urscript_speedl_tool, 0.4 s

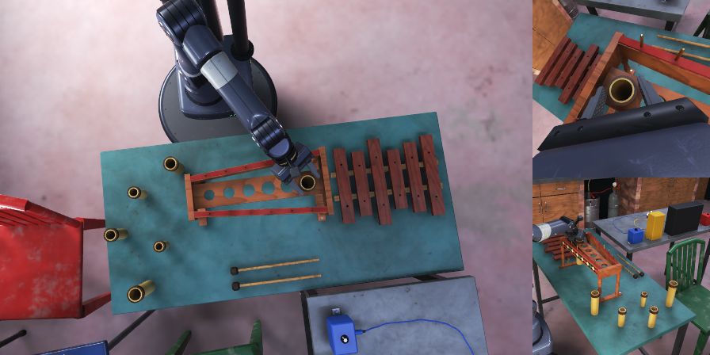R 123 1103 106, 52 70 -49, -69 0 -73, 58. Base. Camera 1306, 0 99 11, 100 0 0

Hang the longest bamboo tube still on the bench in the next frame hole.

speedl(in_tool([0.062, 0.046, -0.077, -0.03, 0.00, 0.03]), a=5)
rq_move(104)
set_base([0.000, 0.000, 0.000])
